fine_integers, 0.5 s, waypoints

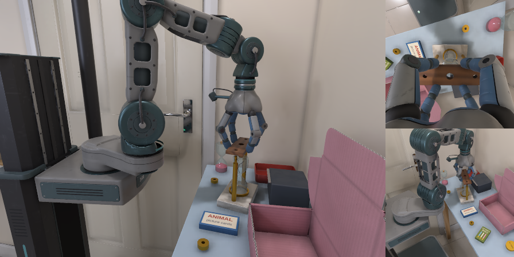R 480 17 191, 0 0 -100, 92 39 0, 70, tips 0 -44 157, 44 0 157, 0 45 157, -44 0 157. Base. Camera 388 -638 406, -8 96 -26, 100 8 0
47970,1744,19125,-17355,-26168,6,7011,0,-4387,15676,4409,0,15717,0,4524,15717,-4417,0,15696,0,0,0

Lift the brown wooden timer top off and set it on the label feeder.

50074,1921,20675,-17355,-26165,13,5569,0,-3804,15555,3347,0,15475,0,3372,15461,-3448,0,15473,-6,0,2
